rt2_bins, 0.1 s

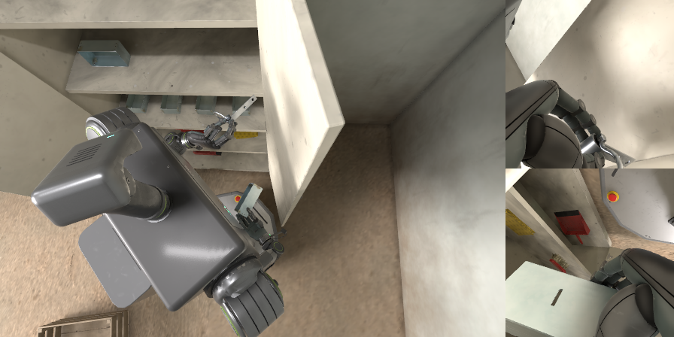R 177 3 684, 11 91 39, -11 40 -91, 85, tips 19 6 149, 25 108 150, 5 109 149, -14 109 144, -33 107 130. L 338 210 1145, 96 0 28, 9 94 -33, 19, tips 18 -38 148, 28 -75 149, 7 -75 149, -12 -51 66, -26 -50 60. Camera 182 -205 1994, 12 25 -96, 75 -65 -8

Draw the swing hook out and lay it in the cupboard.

0 128 128 128 128 128 128 98 128 128 128 128 128 128 128 128 128 128 128 128 128 128 128 141 133 133 136 126 139 246 128 128 128 128 128 128 128 128 128 128 128 128 128 128 128
